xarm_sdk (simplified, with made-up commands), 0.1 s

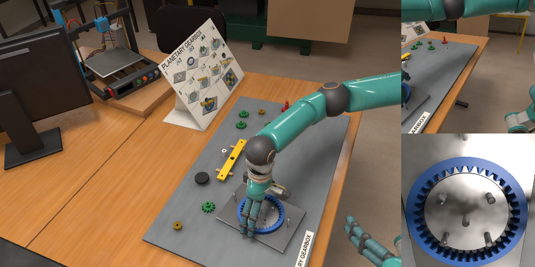R 620 -6 779, 0 -2 -100, 47 88 -2, 126, tips 0 -84 140, 12 81 142, -12 81 142. L 374 170 958, -4 -96 -26, -100 5 -5, 126, tips 0 75 145, 12 -74 147, -12 -74 147. Base. Camera 634 577 1575, 15 -74 -65, -99 -10 -12
right.set_servo_cartesian([619.8, -6.0, 778.5, -179.0, 0.3, 152.2])
right.set_gripper_position(850)
right.move_thumb(0.0, -83.8, 140.2)
right.move_index(11.5, 81.3, 142.3)
right.move_middle(-11.5, 81.1, 142.5)
left.set_servo_cartesian([374.3, 169.8, 957.9, -169.6, -74.7, -103.1])
left.set_gripper_position(850)
left.move_thumb(0.0, 75.2, 145.4)
left.move_index(11.5, -74.1, 146.5)
left.move_middle(-11.5, -74.1, 146.5)
base.move(0.0, 0.0, 0.0)

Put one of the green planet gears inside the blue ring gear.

right.set_servo_cartesian([619.9, -6.0, 796.2, -179.0, 0.3, 152.2])
right.move_thumb(0.0, -83.2, 140.4)
right.move_index(11.5, 82.5, 141.6)
right.move_middle(-11.5, 81.6, 142.4)
